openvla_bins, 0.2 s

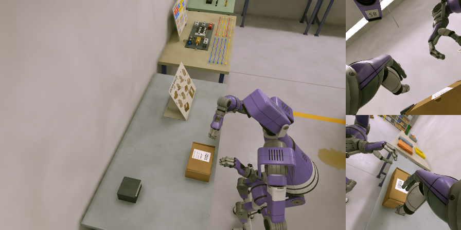R 285 130 1642, -6 75 66, -44 58 -69, 55, tips 15 12 124, 21 82 125, 4 82 125, -13 82 121. L 302 291 1516, -94 0 34, 23 73 64, 20, tips 16 -29 125, 21 -64 125, 4 -64 125, -12 -64 121. Base. Camera 2202, 2 -71 -71

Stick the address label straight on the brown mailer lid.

136 110 136 125 133 134 147 128 128 128 128 128 128 128 128 128 128 128 128 128 128 128 128 128 128 54 128 128 128 128 128 128 128 128 128 128 128 128 128 128 128
